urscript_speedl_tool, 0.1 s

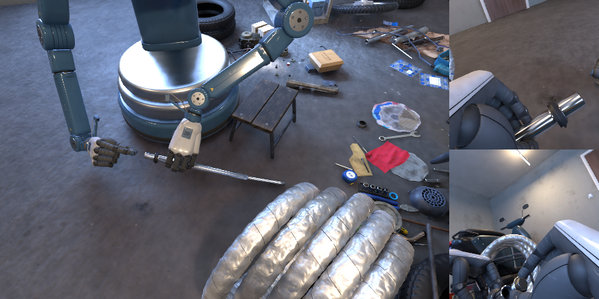R -396 832 694, 97 21 -13, 5 -70 -71, 11, tips 22 43 176, 22 87 178, 10 64 89, -14 61 79, -31 60 72. L -234 876 678, -36 93 -2, 11 7 99, 21, tips 22 -45 176, 30 -88 178, 6 -87 178, -17 -87 172, -39 -85 155. Camera 1002, -2 77 64, 100 3 0

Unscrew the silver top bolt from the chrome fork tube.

speedl(in_tool([0.000, 0.000, 0.000, 0.00, 0.00, 0.00]), a=5) # right
rq_move(255) # right
set_thumb([-0.001, -0.019, 0.001]) # right
set_index([-0.002, 0.010, 0.010]) # right
set_middle([0.000, 0.000, 0.000]) # right
set_ring([0.000, 0.000, 0.000]) # right
set_little([0.000, 0.000, 0.000]) # right
speedl(in_tool([-0.012, -0.018, 0.049, -0.04, -0.12, 0.00]), a=5) # left
rq_move(244) # left
set_thumb([0.000, 0.000, 0.000]) # left
set_index([0.000, 0.000, 0.000]) # left
set_middle([0.000, 0.000, 0.000]) # left
set_ring([0.000, 0.000, 0.000]) # left
set_little([0.000, 0.000, 0.000]) # left
